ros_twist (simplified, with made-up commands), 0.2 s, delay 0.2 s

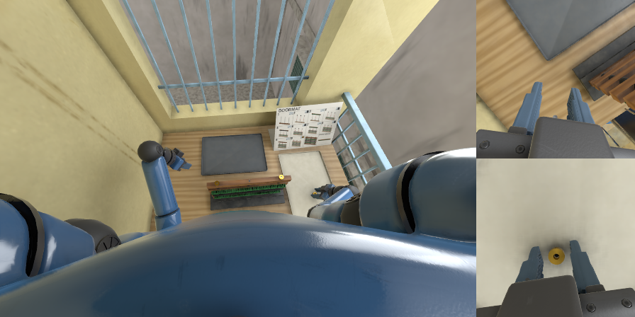R 283 -500 26, 26 26 -93, 71 -70 0, 38. L 426 212 308, 22 -22 -95, -71 -70 0, 36. Base. Camera 93 -7 988, 44 -4 -90, -10 -100 0

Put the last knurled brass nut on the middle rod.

right_twist: {linear: {x: 0.002, y: 0.000, z: -0.001}, angular: {x: 0.00, y: 0.00, z: 0.00}}
right_gripper: {position: 0.000}
left_twist: {linear: {x: 0.000, y: 0.000, z: 0.000}, angular: {x: 0.00, y: 0.00, z: 0.00}}
left_gripper: {position: 0.036}
cmd_vel: {linear: {x: 0.000, y: 0.000}, angular: {z: 0.00}}
